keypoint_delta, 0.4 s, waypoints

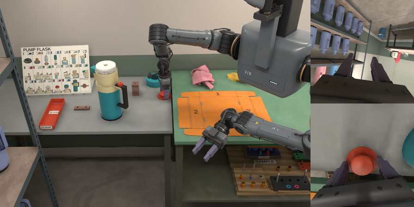R 26 1117 1722, 0 100 0, -24 0 97, 78. L 162 952 1004, -66 39 -64, 69 0 -72, 49. Base. Camera 1876, -2 57 82, 100 3 0

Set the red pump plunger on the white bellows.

R500500500495500521505500478 L500500500 B500500500
